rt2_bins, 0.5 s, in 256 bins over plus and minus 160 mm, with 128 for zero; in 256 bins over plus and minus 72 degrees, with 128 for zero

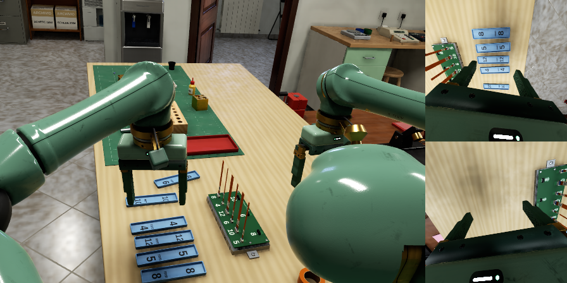R 541 -248 122, -7 0 -100, 0 100 0, 110. L 544 113 133, -3 -8 -100, 34 94 -9, 82. Camera 19 253 559, 80 -36 -48, -36 -93 10

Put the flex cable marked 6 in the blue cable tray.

0 128 128 128 128 128 128 0 138 73 109 116 113 66 209
